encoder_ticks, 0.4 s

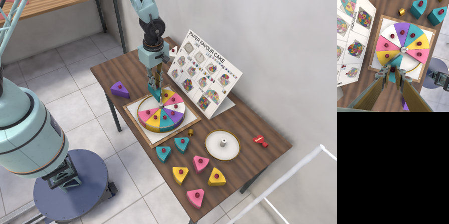R joints 9 40 123 0 17 73, 655 -104 145, 0 0 -100, -99 -13 0, 18. Torso joints 201. Base. Camera 265 -797 971, 33 49 -80, 83 -56 0
2155,2502,3446,2046,2243,2884,18,201,0,0,2048

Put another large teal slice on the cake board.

2166,2541,3449,2043,2198,2875,12,201,0,0,2048
